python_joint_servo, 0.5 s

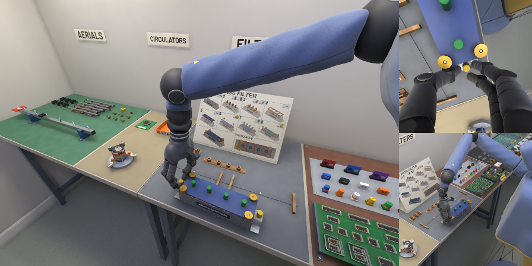R joints 113 -2 -104 107 -66 22 47, 535 238 66, -11 1 -99, -89 45 10, 15, tips 0 -20 176, 15 21 178, -15 14 177. Torso joints 596. Camera 140 27 577, 78 27 -57, 32 -95 0
arm.servo_j([1.966, -0.034, -1.820, 1.876, -1.155, 0.391, 0.827])
arm.gripper.move(0.015)
arm.move_thumb(0.000, -0.020, 0.176)
arm.move_index(0.015, 0.021, 0.178)
arm.move_middle(-0.015, 0.014, 0.177)
torso.move(0.596)

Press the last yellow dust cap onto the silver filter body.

arm.servo_j([2.004, -0.053, -1.796, 1.920, -1.177, 0.353, 0.885])
arm.gripper.move(0.018)
arm.move_thumb(0.000, -0.021, 0.176)
arm.move_index(0.015, 0.020, 0.178)
arm.move_middle(-0.015, 0.020, 0.178)
